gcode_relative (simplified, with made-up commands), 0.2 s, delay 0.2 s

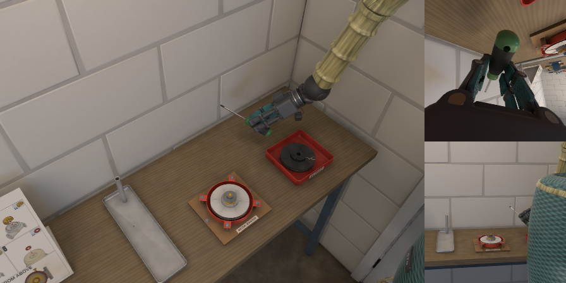R 699 -361 129, 69 41 -60, -26 91 31, 31. Base. Camera 462 503 1042, 28 -59 -76, -91 -42 0

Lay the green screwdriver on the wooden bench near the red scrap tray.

G91 G1 X-9.2 Y-21.6 Z-8.3 A-5.5 B0.9 C6.0 S0.0
